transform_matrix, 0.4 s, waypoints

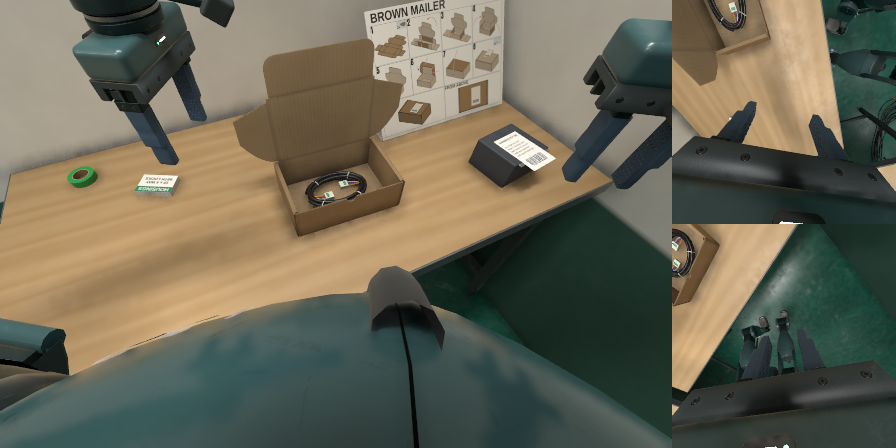R 359 -209 341, -1 -1 -100, -5 -100 1, 36. L 382 250 313, -1 0 -100, -100 -2 1, 75. Base. Head 9 54. Camera 101 12 554, 58 9 -81, 16 -99 0
right matrix: 0.999 -0.054 -0.007 0.359 -0.054 -0.999 -0.005 -0.209 -0.006 0.005 -1.000 0.341; gripper: 0.036
left matrix: 0.020 -1.000 -0.007 0.382 -1.000 -0.020 -0.001 0.250 0.001 0.007 -1.000 0.313; gripper: 0.075
base: 0.000 0.000 0.000
head: 0.162 0.944

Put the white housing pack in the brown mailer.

right matrix: 0.999 -0.054 -0.007 0.359 -0.054 -0.999 -0.005 -0.208 -0.007 0.006 -1.000 0.341
left matrix: 0.059 -0.998 -0.007 0.443 -0.998 -0.059 0.011 0.354 -0.012 0.006 -1.000 0.219; gripper: 0.079
